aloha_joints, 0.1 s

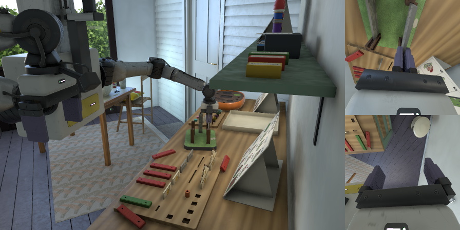R joints 16 119 3 125 125 -89 31, 312 -413 501, 0 0 -100, 0 -100 0, 94. L joints 74 75 -94 79 90 -71 104, 470 591 151, -1 -1 -100, 99 17 -1, 5. Torso joints 555. Base. Camera 664 -821 690, -26 91 -34, 96 27 -2
[1.293, 1.300, -1.644, 1.383, 1.567, -1.232, 1.824, 0.05, 0.274, 2.083, 0.052, 2.177, 2.174, -1.560, 0.545, 1.00, 0.555, 0.000, 0.000, 0.000]

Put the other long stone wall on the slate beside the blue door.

[1.283, 1.296, -1.645, 1.376, 1.567, -1.222, 1.822, 0.00, 0.275, 2.083, 0.052, 2.177, 2.173, -1.560, 0.545, 1.00, 0.555, 0.000, 0.000, 0.000]
